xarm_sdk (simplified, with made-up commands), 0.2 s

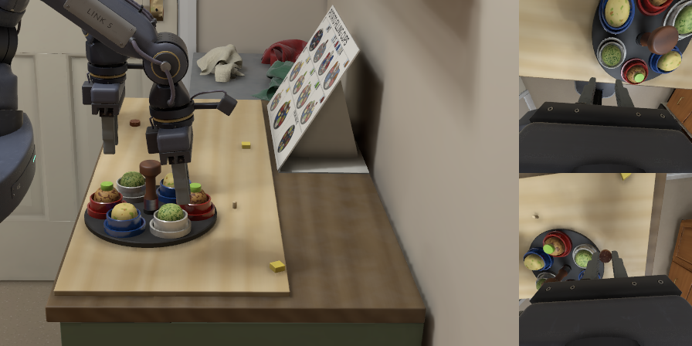R 489 -287 119, 12 0 -99, -1 -100 0, 23. L 350 -78 122, 0 0 -100, -1 -100 0, 35. Base. Camera 532 -1518 682, 6 92 -39, 100 -5 3
right.set_servo_cartesian([489.3, -287.3, 119.3, -179.9, -6.6, -0.6])
right.set_gripper_position(174)
left.set_servo_cartesian([350.3, -78.1, 122.1, -180.0, 0.0, -0.4])
left.set_gripper_position(272)
base.move(0.0, 0.0, 0.0)

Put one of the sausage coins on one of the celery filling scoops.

right.set_servo_cartesian([450.6, -263.4, 122.5, -179.9, -6.7, -0.6])
right.set_gripper_position(155)
left.set_servo_cartesian([351.9, -24.5, 126.6, -179.7, 0.1, -0.4])
